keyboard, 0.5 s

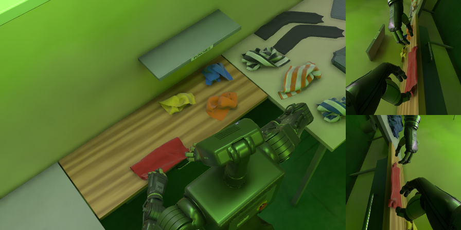R 14 1574 836, -41 75 52, -91 -31 -27, 36, tips 15 22 124, 24 72 126, 6 72 125, -10 41 66, -21 39 60. L -159 1576 719, -41 74 53, -47 32 -82, 35, tips 15 -22 125, 24 -72 125, 6 -72 125, -10 -41 66, -21 -39 59. Base. Camera 2433, -4 83 55, 100 5 0

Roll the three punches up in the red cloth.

R> d1 r2 w1 k3 e1 L> a2 r5 s2 k2 q3 l4 x1
